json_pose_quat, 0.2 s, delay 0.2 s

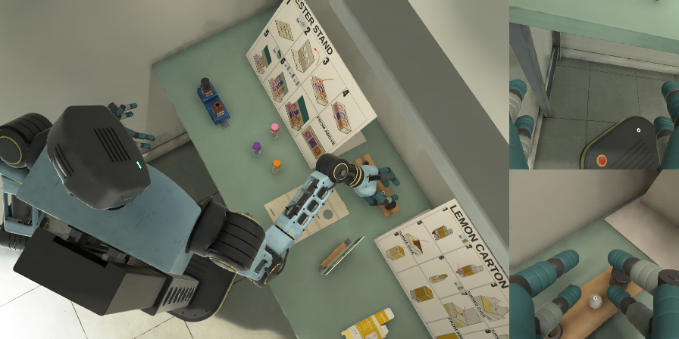R 414 -534 864, 22 -79 -57, -96 -26 0, 24, tips 19 -20 131, 19 20 131, -19 20 131, -19 -20 131. L 290 210 808, 55 -54 -64, -55 -81 21, 112, tips 19 66 131, 19 -66 131, -19 -66 131, -19 66 131. Base. Camera 5 -304 2177, 22 10 -97, 43 -90 0
{"right": {"position": [0.414, -0.534, 0.864], "rotation": [0.279, 0.705, -0.539, 0.368], "gripper": 0.024, "thumb": [0.019, -0.020, 0.131], "index": [0.019, 0.020, 0.131], "middle": [-0.019, 0.020, 0.131], "ring": [-0.019, -0.020, 0.131]}, "left": {"position": [0.290, 0.210, 0.808], "rotation": [0.213, 0.878, -0.226, 0.365], "gripper": 0.112, "thumb": [0.019, 0.066, 0.131], "index": [0.019, -0.066, 0.131], "middle": [-0.019, -0.066, 0.131], "ring": [-0.019, 0.066, 0.131]}, "base": [0.000, 0.000, 0.000]}

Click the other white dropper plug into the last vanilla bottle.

{"right": {"position": [0.413, -0.534, 0.842], "rotation": [0.280, 0.703, -0.541, 0.366], "gripper": 0.025, "thumb": [0.019, -0.020, 0.132], "index": [0.019, 0.021, 0.132], "ring": [-0.019, -0.021, 0.131]}}
